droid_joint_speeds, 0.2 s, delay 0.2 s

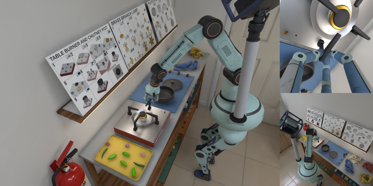R joints -37 24 105 -23 34 54, 448 288 987, 27 1 -96, 96 0 27, 2, tips 0 -15 146, 5 3 145, -5 3 145. Torso joints 292. Base. Camera 28 1108 1791, 40 -67 -62, -88 -46 -7

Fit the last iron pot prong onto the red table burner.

[-0.01, 0.01, 0.00, 0.00, 0.02, 0.01, 0.89, 0.000, 0.000, 0.000, 0.000, 0.000, 0.000, 0.000, 0.000, 0.000, 0.000, 0.000, 0.000, 0.00]
